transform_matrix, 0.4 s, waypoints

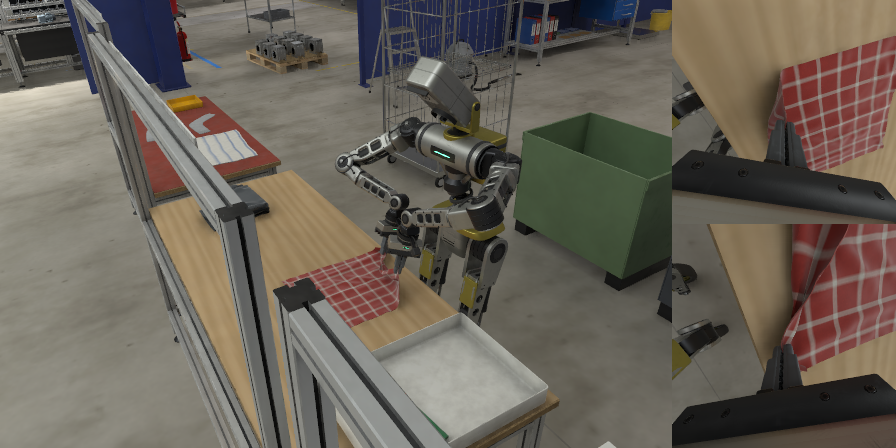R 265 -139 825, 34 -4 -94, 93 -10 34, 2. L 380 85 913, 20 -13 -97, 80 -55 24, 2. Base. Camera 1315 1222 1977, -45 -73 -51, -83 55 -6
right matrix: 0.111 0.935 0.337 0.265 0.994 -0.104 -0.037 -0.139 0.000 0.340 -0.941 0.825; gripper: 0.002
left matrix: 0.564 0.802 0.197 0.380 0.826 -0.549 -0.131 0.085 0.003 0.236 -0.972 0.913; gripper: 0.002
base: 0.000 0.000 0.000

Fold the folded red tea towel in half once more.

right matrix: 0.111 0.935 0.337 0.265 0.994 -0.105 -0.037 -0.139 0.000 0.339 -0.941 0.825; gripper: 0.003
left matrix: 0.664 0.740 0.106 0.352 0.748 -0.659 -0.087 0.103 0.006 0.137 -0.991 0.898; gripper: 0.000
